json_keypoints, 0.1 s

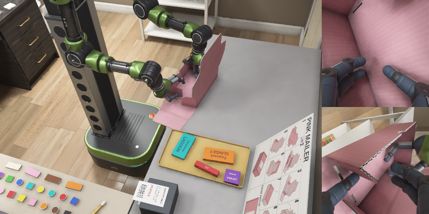R 455 -122 60, 38 71 -59, 17 57 80, 53, tips 0 -36 146, 12 34 147, -12 34 147. L 538 -20 28, 29 -50 -82, -63 54 -56, 28, tips 0 21 144, 12 -24 147, -12 -24 147. Base. Camera 818 -1085 1096, -29 60 -75, 93 35 -9
{"right": {"points": [408.9, -207.8, 130.9, 448.4, -143.1, 31.0, 460.7, -101.3, 89.6], "thumb": [0.0, -36.1, 145.6], "index": [11.5, 33.7, 146.8], "middle": [-11.5, 34.2, 146.7]}, "left": {"points": [502.6, 39.7, 126.4, 522.4, -6.8, 14.9, 553.1, -32.9, 41.8], "thumb": [0.0, 21.2, 143.7], "index": [11.5, -24.4, 146.7], "middle": [-11.5, -24.4, 146.7]}, "base": [0.0, 0.0, 0.000]}

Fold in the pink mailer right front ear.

{"right": {"points": [402.2, -177.7, 129.7, 436.5, -109.8, 30.2, 445.4, -67.8, 88.0], "thumb": [0.0, -34.8, 144.7], "index": [11.5, 34.1, 146.9], "middle": [-11.5, 34.1, 146.8]}, "left": {"points": [499.4, 40.2, 110.5, 506.6, 3.1, -11.0, 560.6, -42.6, 35.8], "thumb": [0.0, 57.1, 146.6], "index": [11.5, -24.3, 146.6], "middle": [-11.5, -24.4, 146.4]}, "base": [0.0, -0.1, 0.000]}
